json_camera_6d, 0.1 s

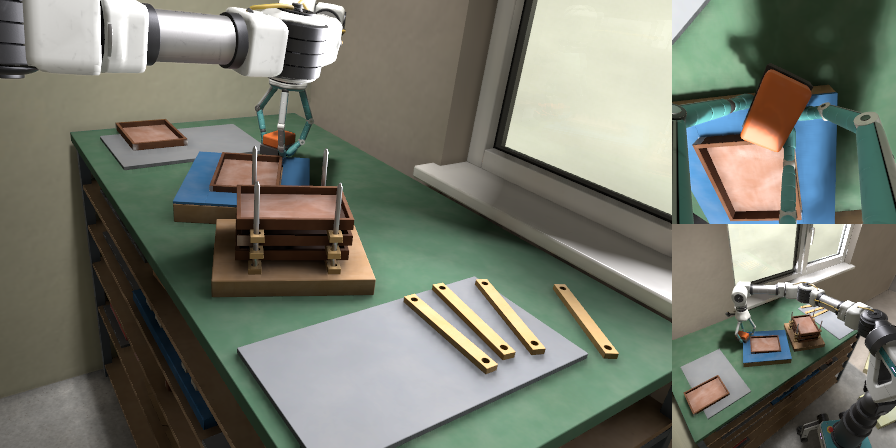R -124 -162 1281, -14 91 40, 81 34 -47, 39, tips 0 -44 198, 13 11 196, -9 13 195. Base. Camera 1290, 8 -89 -44
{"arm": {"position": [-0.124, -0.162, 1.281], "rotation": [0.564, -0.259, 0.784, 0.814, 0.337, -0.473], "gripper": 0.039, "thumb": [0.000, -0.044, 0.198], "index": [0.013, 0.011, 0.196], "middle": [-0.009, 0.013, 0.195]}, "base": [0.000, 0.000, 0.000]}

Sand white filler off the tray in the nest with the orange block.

{"arm": {"position": [-0.121, -0.167, 1.291], "rotation": [0.563, -0.255, 0.786, 0.814, 0.334, -0.475], "gripper": 0.024, "thumb": [0.000, -0.005, 0.189], "index": [0.014, -0.010, 0.192], "middle": [-0.015, -0.010, 0.192]}, "base": [0.000, 0.000, 0.000]}
